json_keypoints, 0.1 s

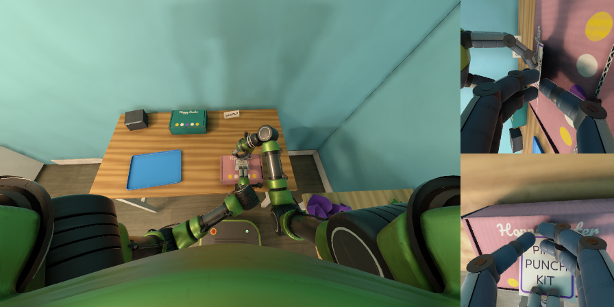R 495 -56 98, 1 17 -98, 3 -98 -17, 3, tips 0 -11 146, 12 9 146, -12 10 146. L 415 -63 110, 92 1 -39, -39 0 -92, 0, tips 0 10 145, 12 -5 146, -12 -5 146. Base. Head 0 61. Camera 98 0 848, 49 0 -87, 0 -100 0
{"right": {"points": [493.8, -76.7, 216.5, 494.7, -44.3, 100.4, 495.5, -67.2, 96.3], "thumb": [0.0, -10.8, 145.5], "index": [11.5, 9.5, 146.3], "middle": [-11.5, 9.6, 146.4]}, "left": {"points": [304.9, -63.6, 157.0, 411.4, -62.9, 100.7, 419.2, -62.8, 119.1], "thumb": [0.0, 9.7, 145.4], "index": [11.5, -5.2, 146.1], "middle": [-11.5, -4.8, 145.9]}, "base": [0.0, 0.0, 0.000], "head": [0.000, 1.060]}

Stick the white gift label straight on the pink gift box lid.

{"right": {"points": [493.8, -77.0, 214.1, 494.7, -44.5, 98.0, 495.5, -67.6, 93.9], "thumb": [0.0, -10.8, 146.1], "index": [11.5, 9.8, 146.4], "middle": [-11.5, 10.0, 146.5]}, "left": {"points": [305.9, -65.0, 160.1, 412.3, -63.5, 103.7, 420.2, -63.4, 122.1], "thumb": [0.0, 11.2, 145.4], "index": [11.5, -6.7, 146.0], "middle": [-11.5, -6.9, 145.9]}, "base": [0.2, 0.0, 0.000], "head": [-0.003, 1.060]}
